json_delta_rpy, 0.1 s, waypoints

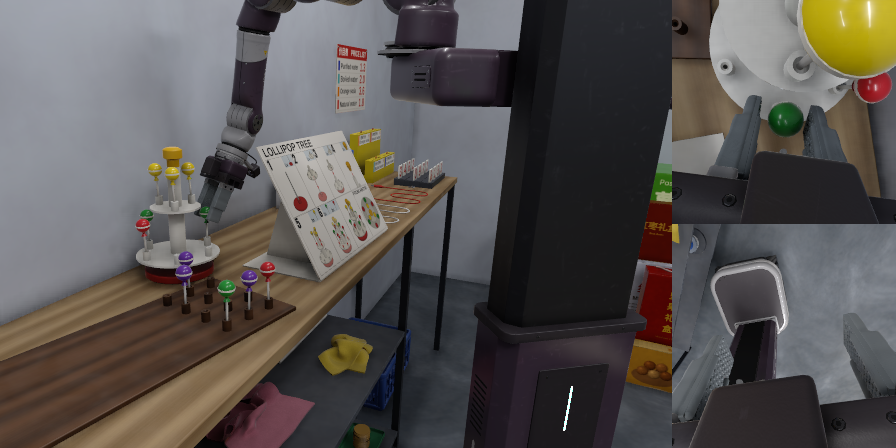R 330 -248 323, 0 0 -100, 0 -100 0, 94. L 302 549 114, -24 39 -89, 83 55 1, 38. Base. Camera -769 512 401, 93 -22 -28, -22 -98 3

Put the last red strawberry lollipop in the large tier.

{"right": {"position": {"x": -0.5, "y": 0.1, "z": 0.2}, "rotation": {"roll": 0.1, "pitch": -0.1, "yaw": 0.0}}, "left": {"position": {"x": 0.9, "y": -15.5, "z": 48.2}, "rotation": {"roll": 0.3, "pitch": 0.2, "yaw": 0.1}}, "base": {"forward": 0.2, "left": -0.2, "turn_left": 0.0}}
